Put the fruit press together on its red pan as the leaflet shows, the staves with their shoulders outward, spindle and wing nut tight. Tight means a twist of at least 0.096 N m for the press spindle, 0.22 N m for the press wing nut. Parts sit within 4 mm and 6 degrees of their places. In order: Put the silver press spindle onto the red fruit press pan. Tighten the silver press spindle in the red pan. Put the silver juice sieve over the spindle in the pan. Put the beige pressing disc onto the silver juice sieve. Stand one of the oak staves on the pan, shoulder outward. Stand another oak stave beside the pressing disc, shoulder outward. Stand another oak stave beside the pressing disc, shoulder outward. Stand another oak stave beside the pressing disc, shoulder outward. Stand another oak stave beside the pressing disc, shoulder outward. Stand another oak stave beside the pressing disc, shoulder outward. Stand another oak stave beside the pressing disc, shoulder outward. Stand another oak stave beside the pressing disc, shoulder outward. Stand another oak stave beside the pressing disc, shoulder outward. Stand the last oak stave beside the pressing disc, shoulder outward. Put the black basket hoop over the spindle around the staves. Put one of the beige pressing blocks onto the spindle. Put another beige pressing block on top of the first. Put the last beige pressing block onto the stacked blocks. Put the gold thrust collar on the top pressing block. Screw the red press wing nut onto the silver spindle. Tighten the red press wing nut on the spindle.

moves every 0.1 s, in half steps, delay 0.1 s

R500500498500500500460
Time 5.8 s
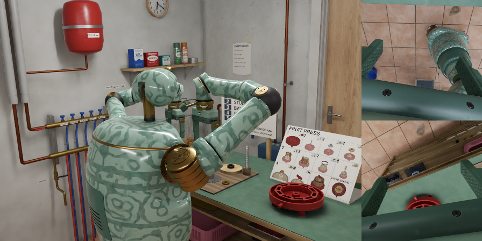C512 R523587569500600499448500586110e566538512 L493601658499600500552501414110e422558660

R511504489500506500460
R530510473500516500460 L500498498
R549516460500526500462
R562522449500532500500 L500498498
R567524442500534500500
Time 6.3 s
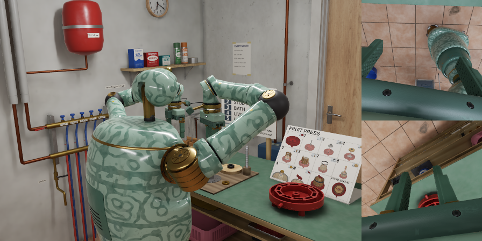C512 R531590562499600499461500592034e570540505 L493601658499600500552501414110e422558660

R567524442500536500500
R567524442500536500500
R567524442500536498500
R567524442498536498500
R567522442498536500500
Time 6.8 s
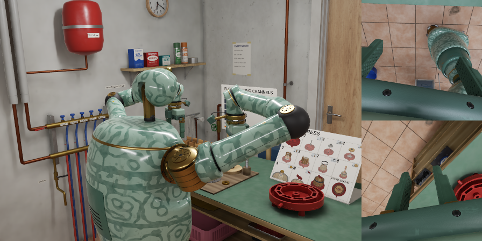C512 R549597546499600500495500600034e577548482 L493601658499600500552501415110e421558660

R569524442500536500500
R567524442500536498500
R567524442498536498500
R569524442498536498500
R567524442500536498500
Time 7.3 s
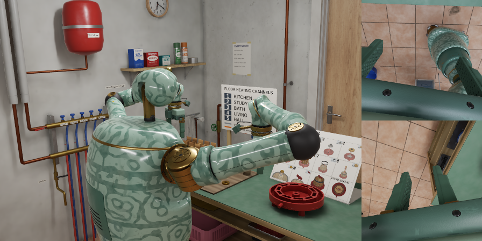C512 R568604531499600500529500596034e576555461 L493601658499600500552501415110e421558660

R567524442500536498500
R569524440498536500500
R567524442498536500500
R567524442500536498500
R567522442500536498500
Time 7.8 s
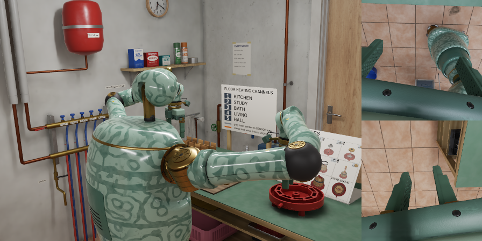C512 R587611515499600500560501580034e572563446 L493601658499600500552501415110e421558660

R569524442498536498500
R569524442498536498500
R567524442500536498500
R568522444500536498500
R569524442500536498500
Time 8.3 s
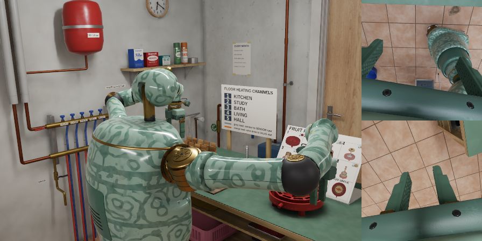C512 R605618499499600501584501555034e568569438 L493601658499600500552501415110e421558660

R569524442500536498500
R560520449498532498500
R547516460498524498500
R530508477500514498500
R511502491500506498500
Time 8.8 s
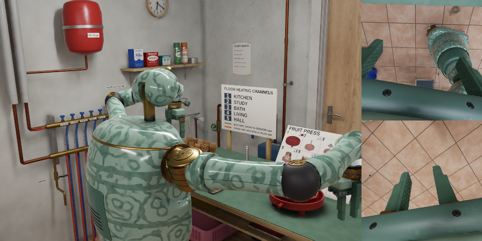C512 R621624486499600500596501529034e568572438 L493601658499600500552501415110e421558660

hold
hold
hold
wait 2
B502502504
B505506510
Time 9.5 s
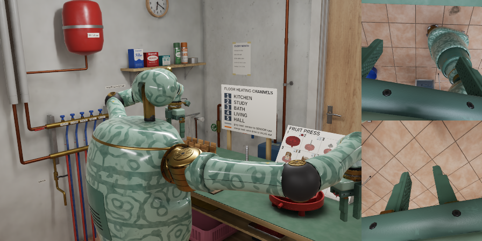C512 R622624485500600500596500527034e568572438 L493601658499600500552501415110e422558660

B508510516
B511515523
B514518528
B517521534
B519525540
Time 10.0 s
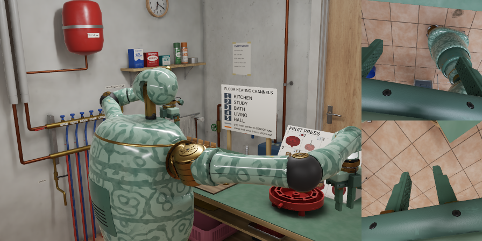C512 R626624505500600500594500534034e575572454 L484601667499600500558501418110e413558665

B521529544
B523531547
B525533551
B527535556
B527537557
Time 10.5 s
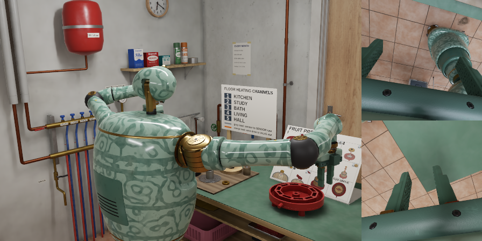C512 R629624554500600500586500550034e588572494 L461601689499600500571501430110e392558674

B528538558
B528538559
B527538558
B527537557
B527537557
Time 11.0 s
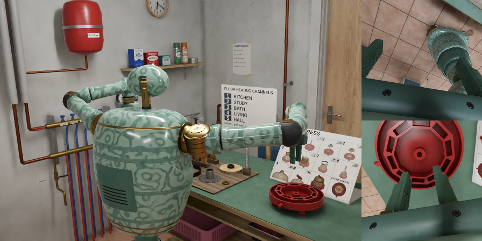C512 R620624616500600500573500568034e593572549 L426601711499600500585501447110e362558680

B526535555
B525533552
B523530547
B521527543
B519525539
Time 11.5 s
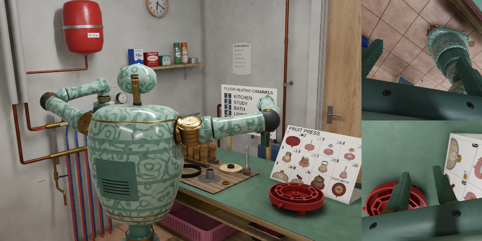C512 R600624670500600500558500582034e588572599 L391601723499600500594500466110e335558680

B516522533
B514518528
B510513521
B507509515
B505505508
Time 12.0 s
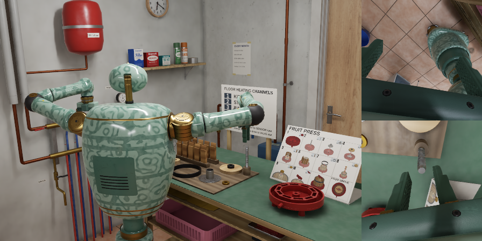C512 R583624699500600500547500588034e580572627 L370601727499600499597500478110e318558677

R502500498
hold
hold
hold
hold
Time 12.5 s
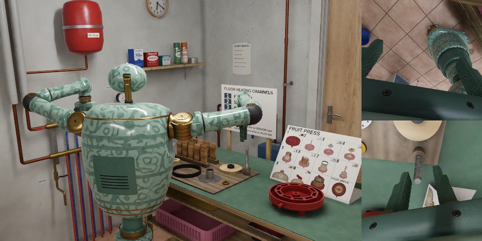C512 R582624702500600500546500589034e579572630 L367601727499600500598501479110e317558677

hold
hold
R511506483500502500500
R522516470
R520528472500502500500
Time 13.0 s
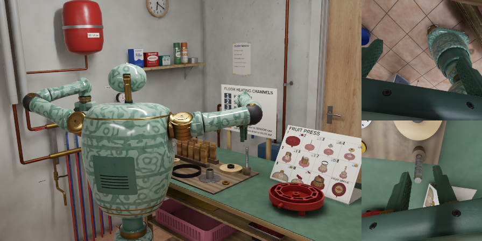C512 R582624701500600500547500588034e579572629 L367601727499600500598501479110e317558677

R511536483500502500500
R503542494
R502544498
R500546498
R500542498
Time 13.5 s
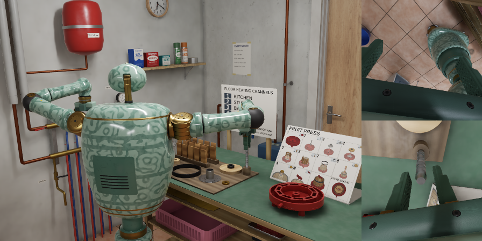C512 R585635697500600500548500588034e580576625 L367601727499600500598501479110e317558677

R500524500
R500506500
hold
R500500498500500500466
hold
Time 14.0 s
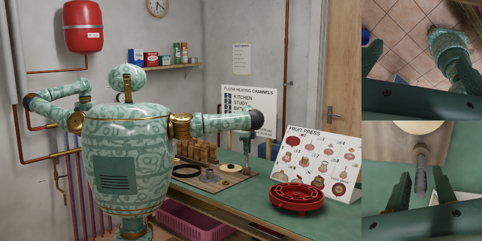C512 R585641697500600500548500588034e580578626 L367601727499600500598501479110e317558677

hold
hold
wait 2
R500496500
R500480500
R500462500
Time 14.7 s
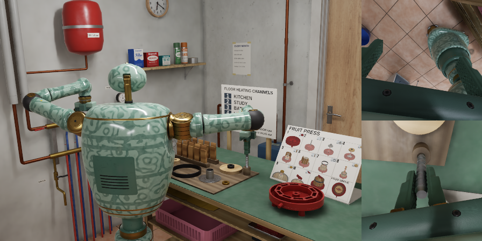C512 R585640697500600500548500588016e580578626 L367601727499600500598501479110e317558677

R500444498
R503436492
R517446460
R530456425
R538472406
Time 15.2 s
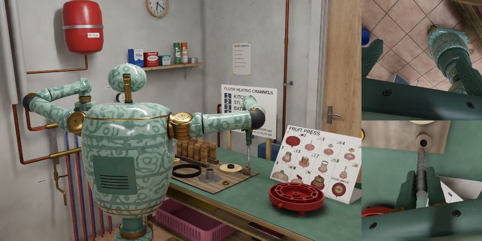C512 R588626691500600500548500588016e580575621 L367601727499600499598501479110e317558677

R540486402
R540494402
R540494402
R540494400
R540494400e479526436
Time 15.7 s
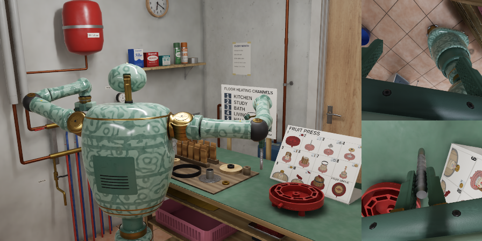C512 R599623665500600501547499588016e578582599 L367601727499600500598501479110e317558677

R540496402e479514438
R540496402e477494438
R540494402e473480440 Le500500500
R540494402e471474444
R542494402e474478454
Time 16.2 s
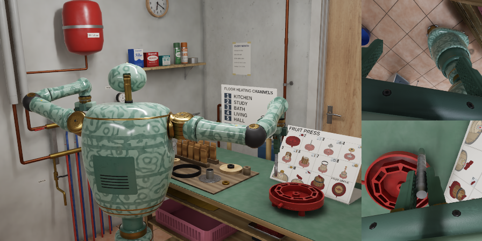C512 R610622638500600500548500588016e571584581 L367601727499600500598501479110e317558677

R540492402e477480462
R540498404e475476464
R538504406
R528514427
R520522450
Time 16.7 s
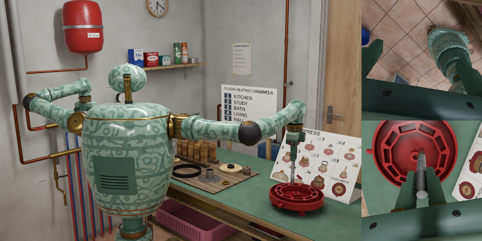C512 R621622612500600501548499588016e564578570 L367601727499600500598501479110e317558677

R510516477
R501504494
hold
hold
hold
hold
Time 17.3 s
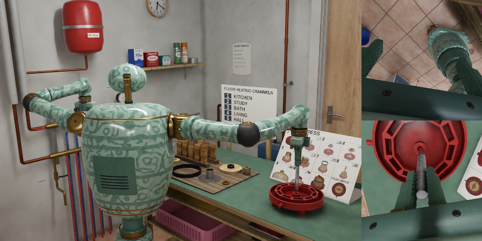C512 R623625607501600500548500588016e563579568 L367601727499600500598501479110e317558677

R500500500
R498504500
R498506498
R498506498
R498508498
R498508498498500500500
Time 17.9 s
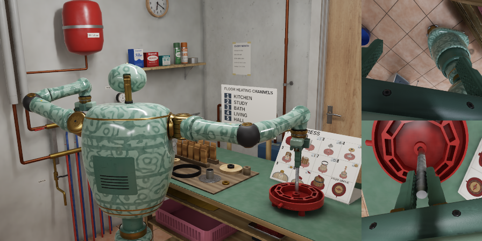C512 R623627607500600500548500588016e563579568 L367601727499600500598501479110e317558677

R498506498
R498506500
R500508500
R500508500
R500498500
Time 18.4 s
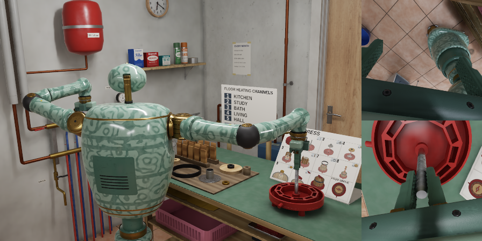C512 R623629607501600500548500588016e563580568 L367601727499600500598501479110e317558677

hold
hold
hold
hold
hold
R500498502500546500500
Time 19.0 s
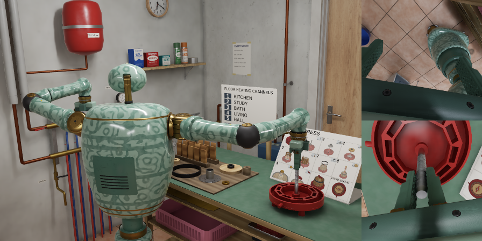C512 R623629607500600499548500588016e562580568 L367601727499600500598501479110e317558677

R500498502502594500500e504518504
R500498502502608500500
R500498502502610498500e502526504
R502498502502608498500
R502498502502608498500
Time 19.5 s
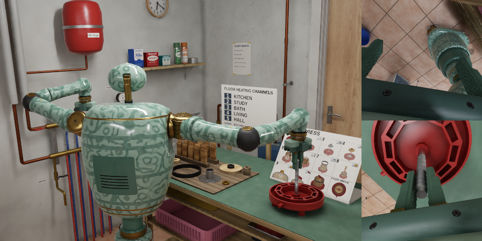C512 R623629607500600499595500530016e563584568 L367601727499600500598501479110e317558677

R502498502502610498500e502502502
R502498502502610498500
R502498502502610498500e498502498
R502498502502610496500
R502498502500608496500e498502498
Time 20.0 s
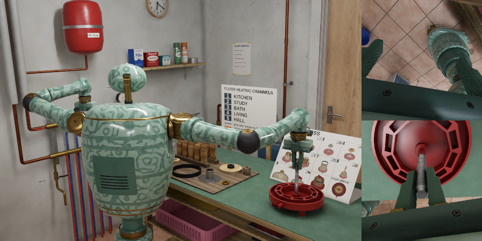C512 R623629607499600499574500432016e563586569 L367601727499600500598501479110e317558677

R502498502500610498500e500498500
R502498502500610498500e500498500
R502498502500608498500
R502498502500610498500e500498500
R502498502500610498500
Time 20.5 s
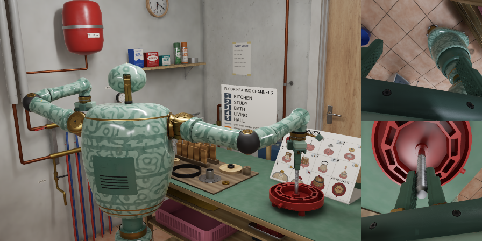C512 R623629607500600500479500402016e563586569 L367601727499600500598501479110e317558677

R502498500500610498500e500500500
R502498500500610498500e500498500
R502498502500608498500e500498500
R502498502500610498500e500498500
R502498500500608498500
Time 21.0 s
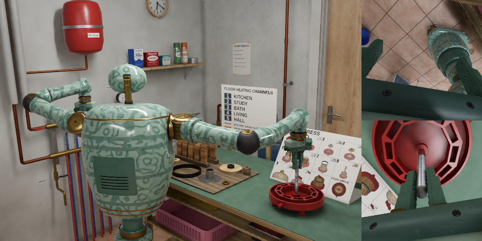C512 R623629607500600500404500470016e563586569 L367601727499600500598501479110e317559677

R502498500500608498500e500498500
R502498502500610498500
R502498500500610498500e500498500
R502498500500608498500
R502496500500600498500
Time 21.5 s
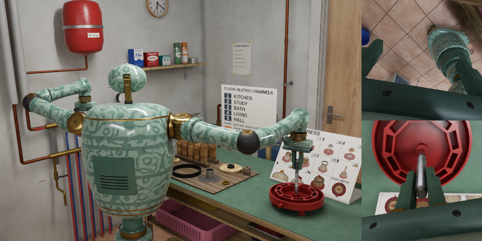C512 R623629607500600500427500568016e563586569 L367601727499600500598501479110e317558677

R502496502500562498500
R500494502500520498500
hold
hold
hold
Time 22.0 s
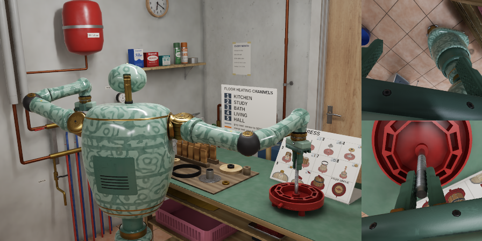C512 R623629607500600500467500594016e563588569 L367601727499600500598501479110e317558677

hold
hold
R498498500500500500500
hold
hold
hold
R500498500500500500511
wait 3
R500500500500482498500
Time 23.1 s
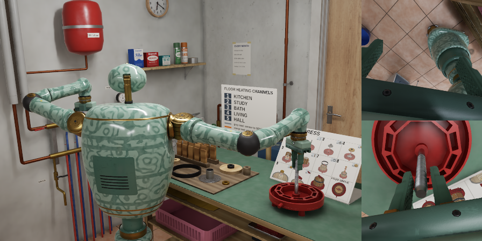C512 R623629607500600500467500594027e563588569 L367601727499600500598501479110e317558677

R500498500500440498500
R502496500498408500500
R502498500498396500500e500478498
R500500500500394500500
R500500498500396500500
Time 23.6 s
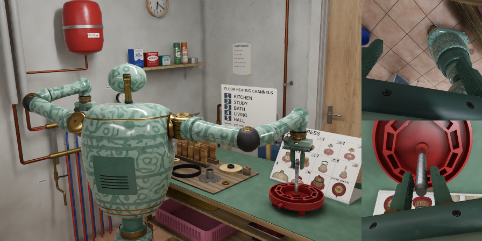C512 R623629607501600499413501549027e563584568 L367601727499600500598501479110e317558677

R500498498500396500500e496482496
R500498500498394500500
R500500500498396500500
R500500500500396500500e498484498
R500498498500394500500
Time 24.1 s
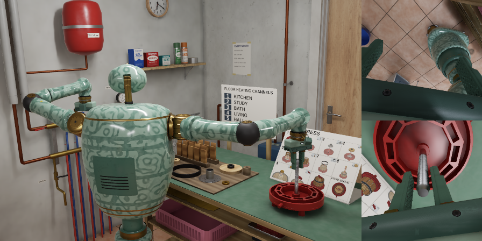C512 R623629607501600499412500453027e562577568 L367601727499600500598501479110e317559677

R500498500498394500500e500486500
R500500500498394500500
R500500500500394500500
R500500498500394500500e500486502
R498498500498396500500
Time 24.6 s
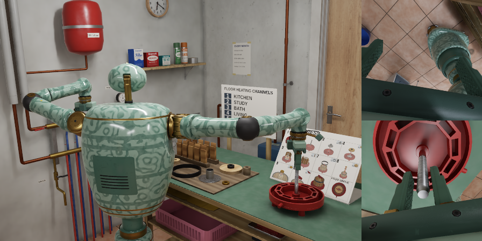C512 R623629607501600500494500400027e562572568 L367601727499600500598501479110e317558677

R500498500498394500500
R500498500500394500500e500488502
R500500498500394502500
R500500498500394502500
R500500500498394500500e500490502
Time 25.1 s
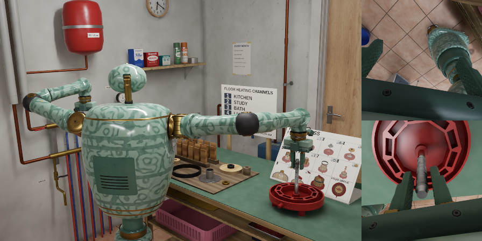C512 R623629607500600500582500443027e562568569 L367601727499600500598501479110e317558677

R500498500498394500500
R500500500500394500500
R500500500500394500500e498494500
R500498500500410500500
R500498500500452500500
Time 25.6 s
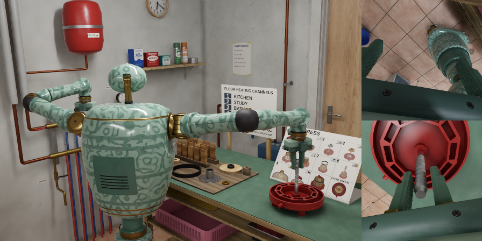C512 R623629607501600500592499539027e562565569 L367601727499600500598501479110e317558677

hold
hold
R500500500500502500474
hold
hold
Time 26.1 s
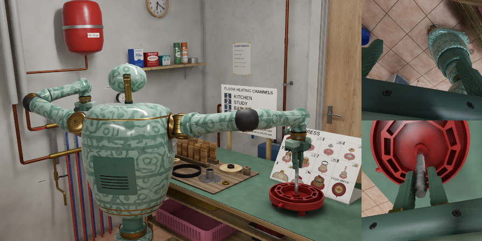C512 R622629607501600500587500550016e562565569 L367601727499600500598501479110e317558677

R502500500500500500500
R502500500500502500500
R502500500500534500500
R502500500502576498500
R502500502502598498500e502516496
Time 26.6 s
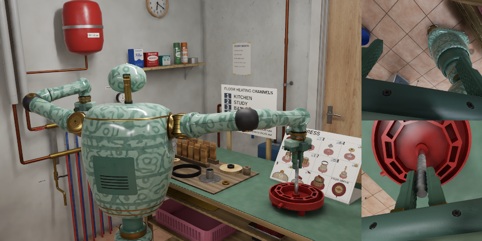C512 R622629607500600499595500532016e562565570 L367601727499600500598501479110e317558677

R502500502502602498500
R502500500502600498500
R502500500502600498500e500514496
R502500500502602498500
R502500500502600496500e499516494
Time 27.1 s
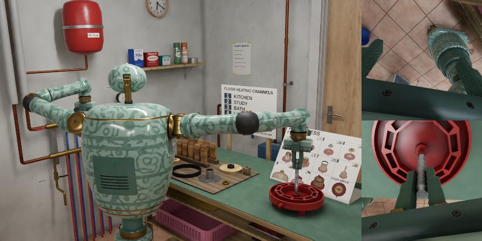C512 R623629607499600499580500439016e562568569 L367601727499600500598501479110e317558677

R502500502500602496500
R502500502500600498500e500520496
R502500500500602498500
R502500500500600498500
R502500502500602498500
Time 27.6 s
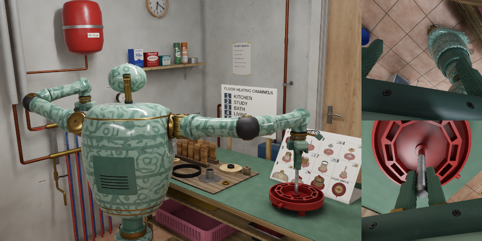C512 R623629607499600500494500400016e562572568 L367601727499600500598501479110e317558677

R502500502500602498500e500520498
R502500502500602498500
R502500502500600498500
R502500502500602498500e502522500
R502500502500598498500
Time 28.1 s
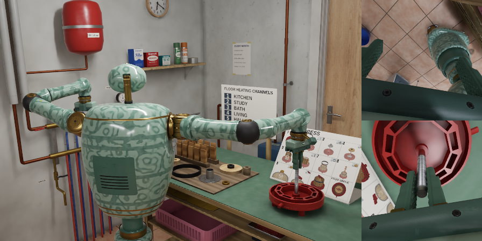C512 R623629607500600499414499449016e562576568 L367601727499600500598501479110e317558677

R502500502500566498500
R502500502500524498500
hold
hold
R502500502502542498500
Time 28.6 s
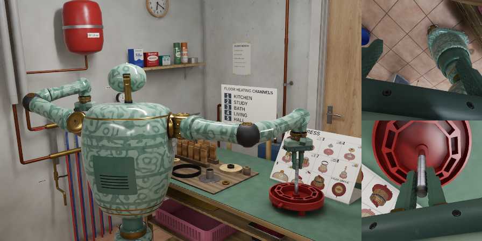C512 R623629607500600499401500487016e563579568 L367601727499600500598501479110e317558677

R502500502502584498500e502522502
R502500502502600498500
R502500502502602498500
R502500502502600498500e500526502
R502500502502602498500
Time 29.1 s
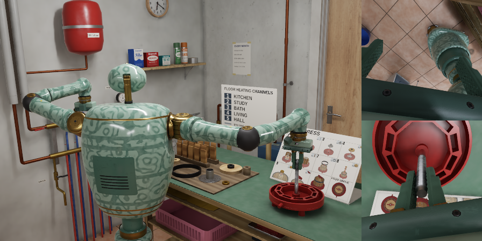C512 R623629607499600499422500563016e563583568 L367601727499600500598501479110e317558677

R502500502500602498500
R502500502500594498500
R502500502500556498500
R502500502500518498510
hold
